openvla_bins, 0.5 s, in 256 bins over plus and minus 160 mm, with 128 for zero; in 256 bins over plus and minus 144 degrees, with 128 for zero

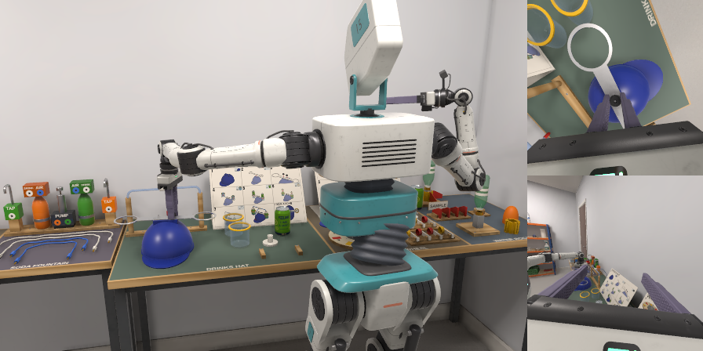R 465 -282 1591, -94 -1 35, 35 -17 92, 128. L -348 149 1619, 2 97 25, -19 25 -95, 24. Base. Camera 693, -1 -97 -26

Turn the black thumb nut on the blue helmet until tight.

128 128 128 128 128 128 255 128 125 127 128 128 128 78 128 128 128
